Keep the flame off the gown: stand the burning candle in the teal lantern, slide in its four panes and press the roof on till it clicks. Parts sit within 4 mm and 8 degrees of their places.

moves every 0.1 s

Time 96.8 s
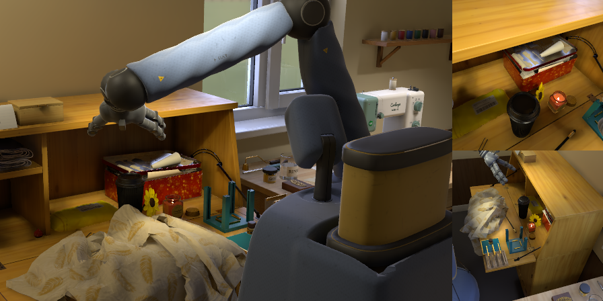C516 R437608666496558581600497507152t500408677i515590678m485590678e541526618

R500499499
B496500497
B485498490
B472497480
B460496472
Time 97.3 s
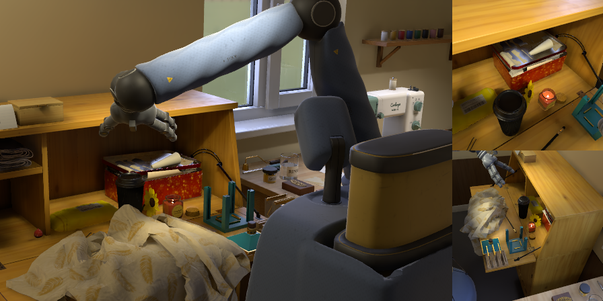C516 R444609666499558581600497503152t500408677i515590678m485590678e548526614

B450495466
B444495461
B442495459
B444495460
B449495465
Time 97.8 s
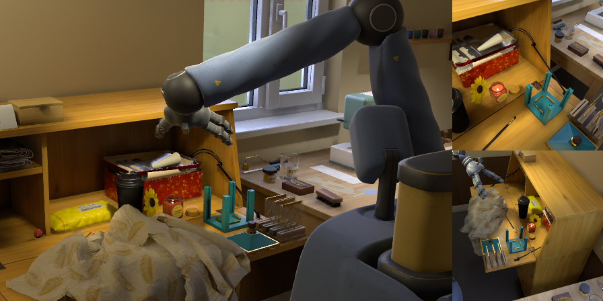C516 R481608660511558581599497489152t500408677i515590678m485590678e575526595

B458496471
B470497479
B483498488
hold
hold
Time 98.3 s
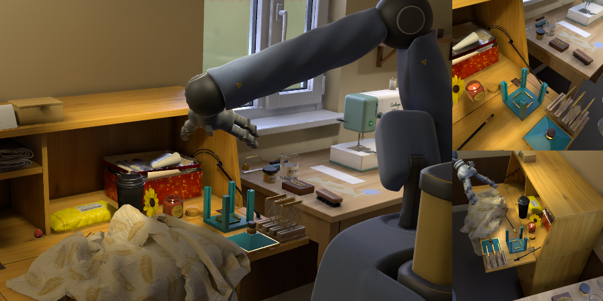C516 R497608656516558580598497482152t500408677i515590678m485590678e587526585

hold
hold
hold
R496508510498495500500t500508500i500492500m500492500e504499507
R490518523496490500500t500512500i500488500m500488500e509498523
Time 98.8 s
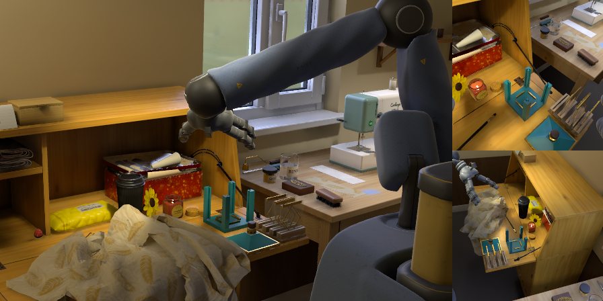C516 R495611659512560579599496487150t500413677i515585679m485585679e587526585

R488523531495487500500t500511500i500489500m500489500
R486526534495485500500t500509499i500490499m500490499
R484530539494482500500t500507500i500489500m500489500
R482534543493480499500t500506500i500489500m500489500
R481536546492479500500t500506500i500488500m500488500e520512566
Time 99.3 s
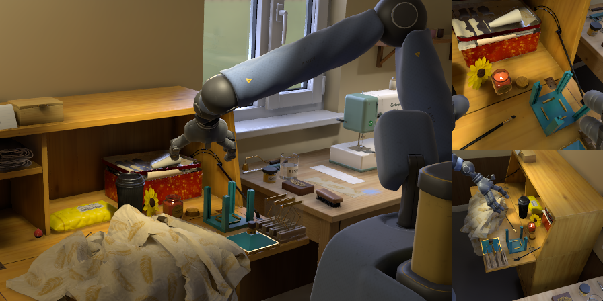C516 R486626678493568573599495515121t500426677i515569678m485569678e594528612

R480537547492478500500t500507500i500489500m500489500e521517567
R480535546493479500500t500507500i500489500m500489500e519521567
R480535546493481501500t500508500i500489500m500489500e516525563
R480532544494483501500t500508500i500488500m500488500
R481529540496486501500t500509500i500488500m500488500
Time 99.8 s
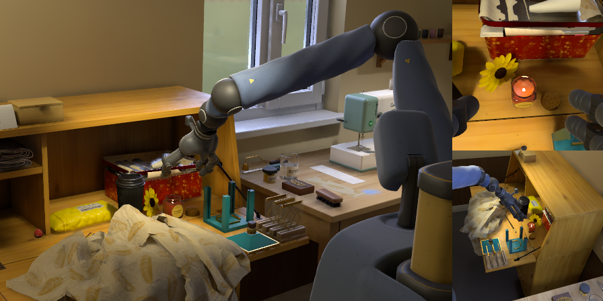C516 R473647705469577555586498551090t500438677i515551678m485551678e600539645

R484525534497490501500t500509500i500495500m500495500
R486521529498493501500t500510500i500496500m500496500
R489516524499496501500t500509500e496521528
R491512518t500509500e494518522
R494506509t500508499i500491499m500491499
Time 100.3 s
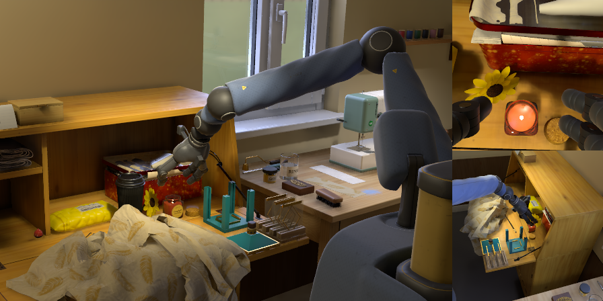C516 R466657719464579550581500558071t500452677i515545678m485545678e598550660

Rt500502500i500499500m500499500
Rt500508499i500494499m500494499
Rt500500501i500503500m500503500
Rt500499500i500503500m500503500
Rt500497500
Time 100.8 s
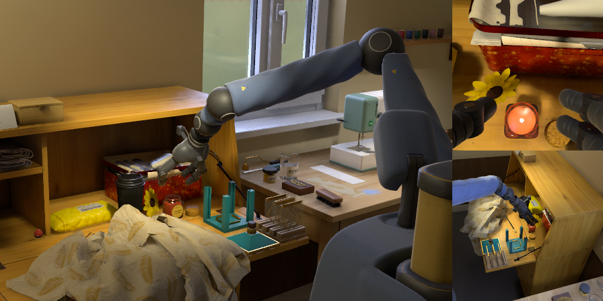C516 R466657719464579550581500558066t500455677i515543678m485543678e598551661

hold
R500498498
hold
hold
hold
R498504499496499497500e496512513
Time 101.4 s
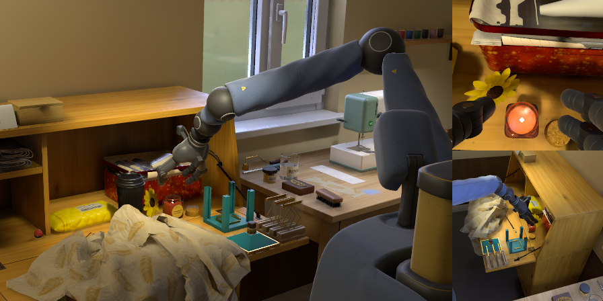C516 R466657719464579549581500558067t500454677i515544678m485544678e598551661

R497511499491499493500e492522522
R498518501488500491500e483524520
R497520501486500490500e476522512
R496521500485500489500
R495522500485500489500t500504500i500496500m500496500
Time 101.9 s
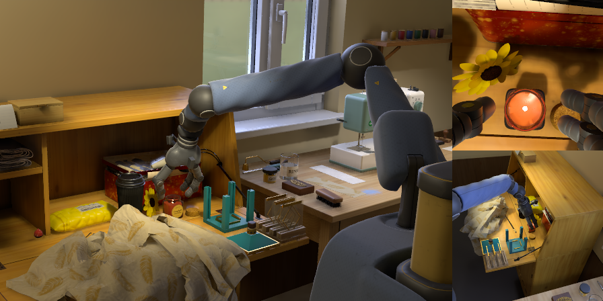C516 R465669719480594527581500559067t500454677i515544678m485544678e588562668

R496520501488500491500i500497500m500497500
R497517500491500494500t500503500
R499513499495500496500t500504500i500497500m500497500
R499509499498500498500t500509498i500493499m500493499
R499505499t500507500i500493500m500493500
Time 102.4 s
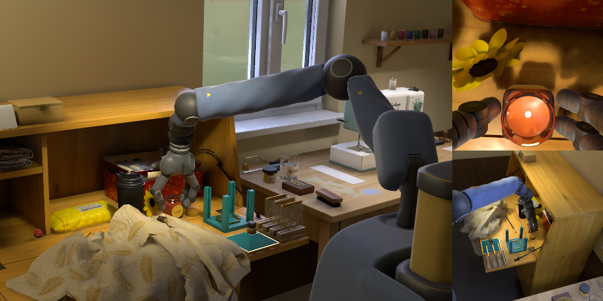C516 R464677719489598515581500559053t500463676i515538678m485538678e578569670

R500503499t500503500i500498500m500498500
Rt500504500i500497500m500497500
Rt500509498i500494499m500493499
Rt500515496i500489498m500488498
hold
Rt500514497i500489498m500488498
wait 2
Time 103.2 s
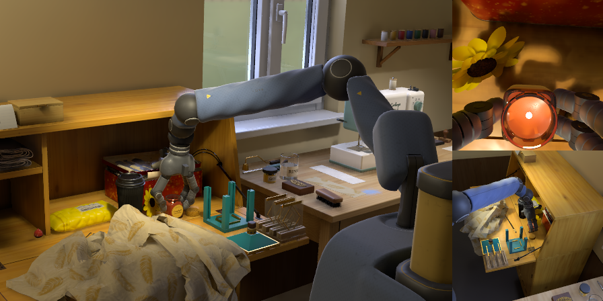C516 R464678719489598515581500559045t500466676i515534678m485534678e578570670

hold
hold
R500498499
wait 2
R501491497
R503484494
R505477491
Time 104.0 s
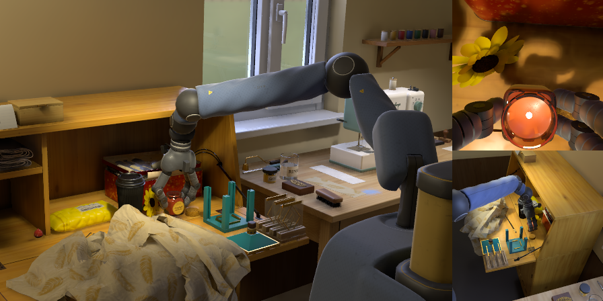C516 R465675718489598516581500559045t500466676i515534678m485535678e579568669

R508472487
R511465484
R514460482
R517458483
R521460484
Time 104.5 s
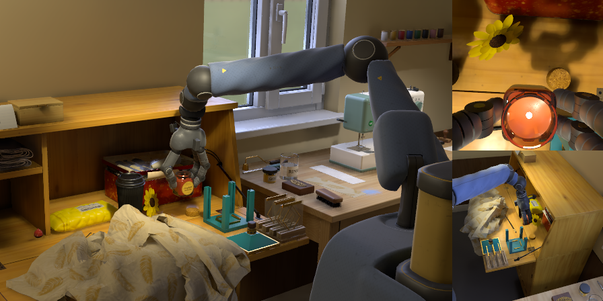C516 R473654709489598516581500559045t500466676i515534678m485535678e588556663

R527466489
R534473492
R541482495
R546489498
R545496499
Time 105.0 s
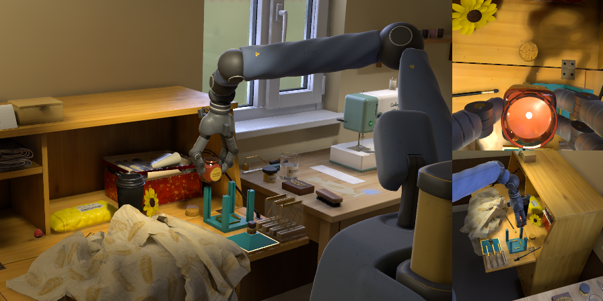C516 R492644707489598516581500559045t500466676i515534678m485535678e609547661

R541499499e536494503
R533501499
R524500499499501499500
R513500500
hold
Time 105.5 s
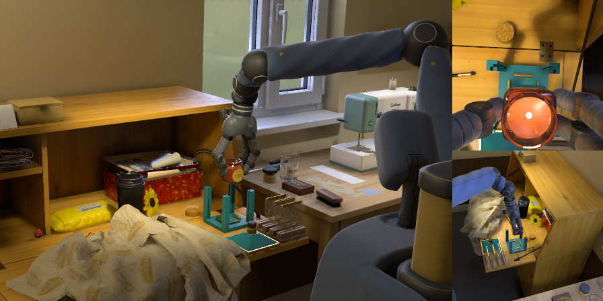C516 R509645708489598515581500559045t500467676i515534678m485535678e625545663

hold
R499498498
hold
R496501499499500499500
R492506500498499498500
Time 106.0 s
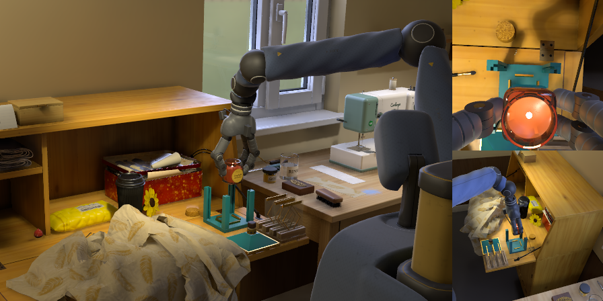C516 R508645708490599514581500559045t500466676i515534678m485535678e623545663

R491513500498499498500
R493518499498500498500
R497523499
R499527499
R500528499
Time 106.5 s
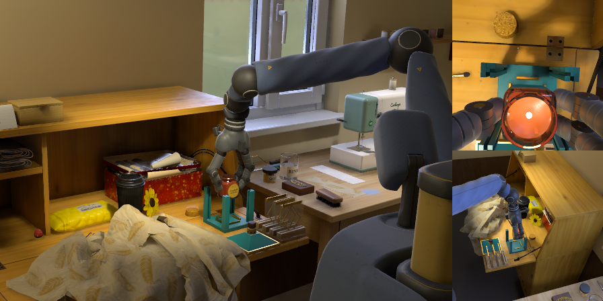C516 R505659708493599512581499559045t500466676i515534678m485535678e618550668

R500529498
R499526498e497511512
R499522499e497510510
R500517499e498509509
R500513499
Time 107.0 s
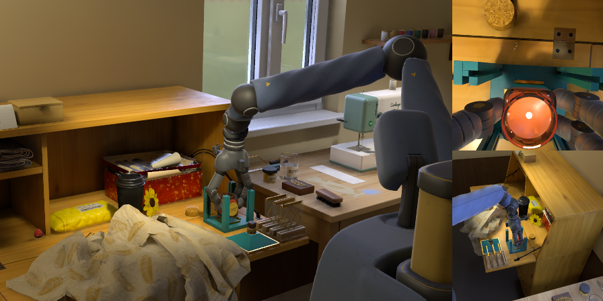C516 R505672708493599512581499559045t500466676i515534678m485535678e616556673

R500508498
R500506498t500510497i500492498m500491498
R500503499t500504499i500497499m500497499
R500501499t500499500i500501500m500501500
Rt500498500i500502500m500502500
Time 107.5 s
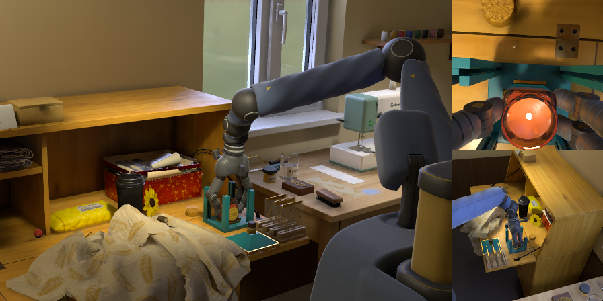C516 R505675708492599512581499559047t500465676i515535678m485536678e616557675

Rt500497500i500503500m500503500
Rt500496500i500504500m500504500
Rt500493500i500505500m500506500
R500497499i500504500m500504500
R500492499i500503500m500502500
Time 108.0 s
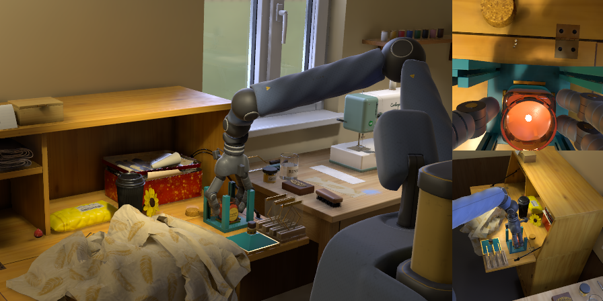C516 R505675708492599512581499559060t500458676i515540678m485541678e616557675

R500485499
R499474499
R499464498t500504500i500496500m500496500
R502458497499503500500t500512500i500488500m500488500
R507457495499507499500m500488500
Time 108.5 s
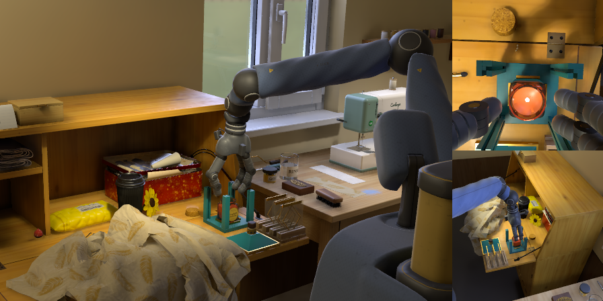C516 R506658707493599511583500556048t500464676i515534678m485535678e619552669

R514465491499514499500t500512500i500489500m500488500e507486485
R521475486498522499500t500512500i500489500m500488500e512490490
R529487482497530498500t500511500i500489500m500488500
R534496478496536498500t500504500i500497500m500497500
R536499477496539498500t500504499i500497499m500496499
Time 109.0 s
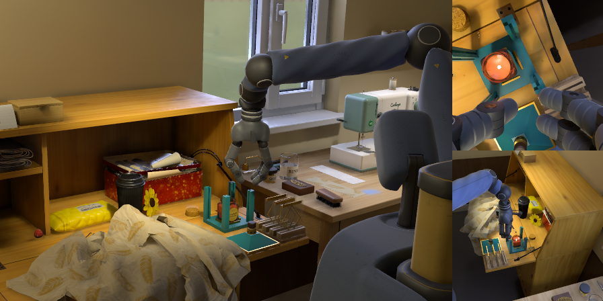C516 R522649699499600508600500507021t500478676i515522678m485521678e628547666

R538499477495539498500t500503500i500497500m500496500e527505508
R538500476495539498500t500504500e527497497
R538500476495539498500i500497501e528496495
R536500476496537497500i500499500m500498500e530504503
R534501479496534498500t500507497i500494498m500494497e531510509
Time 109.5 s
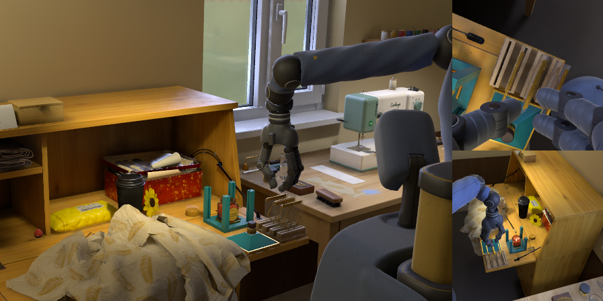C516 R541649688504600500583496444013t500482676i515518678m485517678e646548667

R528502483496529498500t500502499i500498499m500498499e527507505
R521502487497522498500t500505498i500495498m500495498e520499495
R511501492498512499500t500507497i500494498m500494498e509496493
Rt500507497
Rt500494503i500503502m500505502
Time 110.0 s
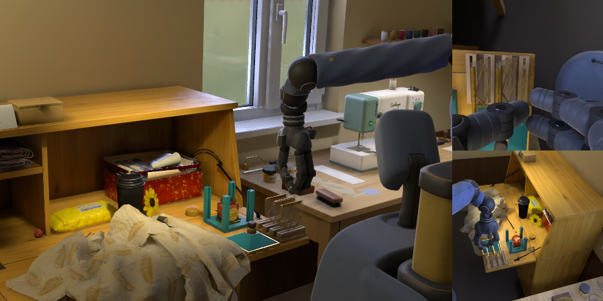C516 R551650683504600494560492420000t500491672i515511675m485509675e655548666

hold
hold
Rt500497501
R500502498
R500509498
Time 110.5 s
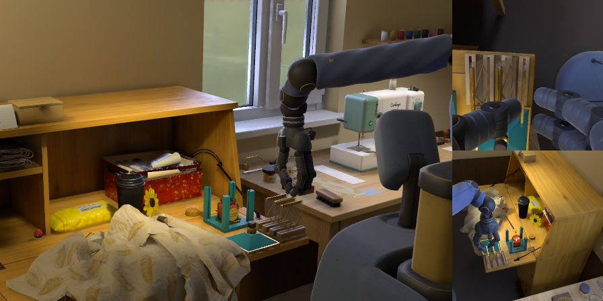C516 R551650683505600494560492420011t500482676i515516678m485516678e655548666

R500514499
R500515499500499500500
R501514498
R501512498
R500508498
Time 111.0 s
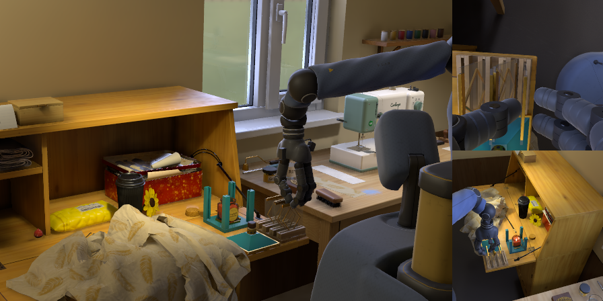C516 R551659683505600493561492421011t500482676i515516678m485516678e656552671

R500506498
R500504498t500505500i500496500m500496500
R500502499
R499501499t500505500i500495500m500495500
Rt500505500i500495500m500495500
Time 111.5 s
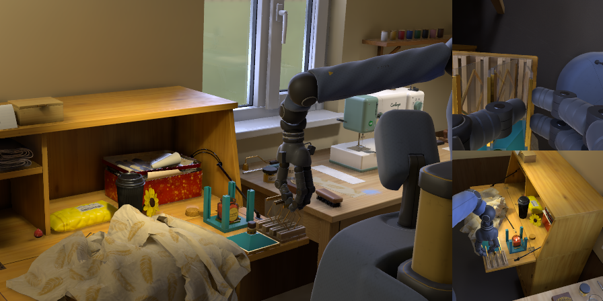C516 R551661683505600494560492421002t500487676i515512678m485512678e656553672

Rt500505500i500495500m500495500
Rt500499500i500499500m500495500
Rt500506497i500495498m500495498
R500495499t500514493i500490495m500491495
R500487499t500520490i500486493m500487493e500493492
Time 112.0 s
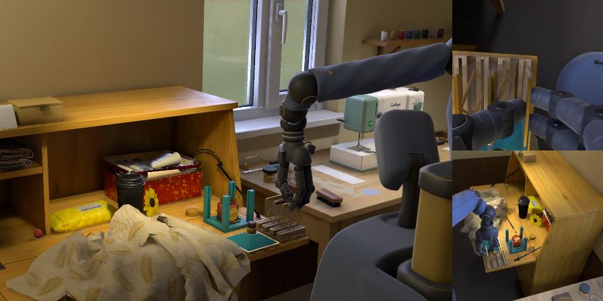C516 R551660683505600493561492421000t500489676i515510678m485509678e656553672

R500475498
R499462498
R497454500m500487494
R493450503501500499500e487478474
R485455508e475478475
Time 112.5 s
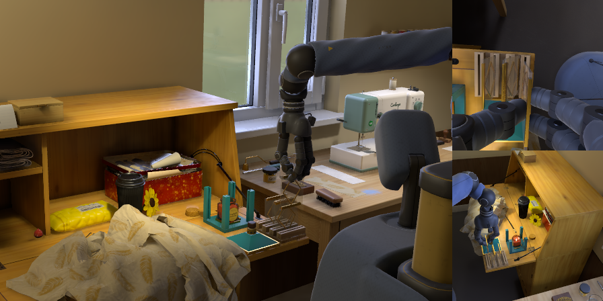C516 R549638684505600494560492421000t500490676i515509677m485509677e654544661

R475465514501500498500e462482479
R466479521e450482477
R459492525501500498500e443488483
R456497527502500498500e440498494
R452501530503500498500e436506500
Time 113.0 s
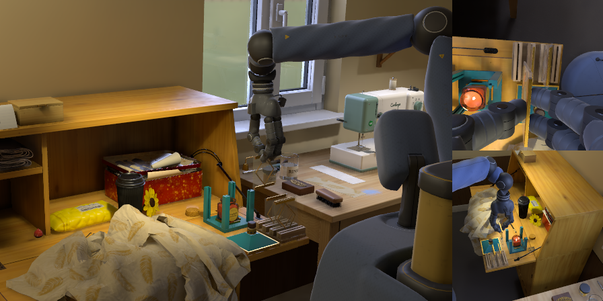C516 R528630697508600495560491421000t500490676i515509677m485509677e626536650

R450502533e431511499
R448501532502500499500
R451501530503500499500
R458503525503500499500
R467504520502500499500
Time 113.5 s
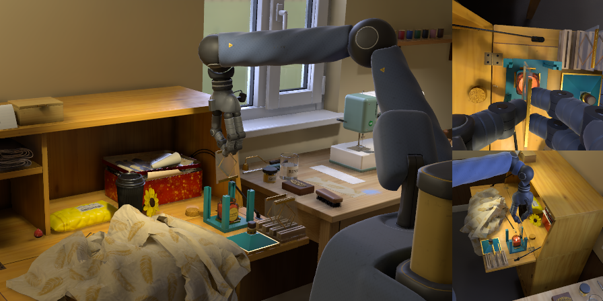C516 R502632713511599497560491420000t500490676i515509677m485509677e588544646

R478505513502500499500
R488505507
R496501502
hold
hold
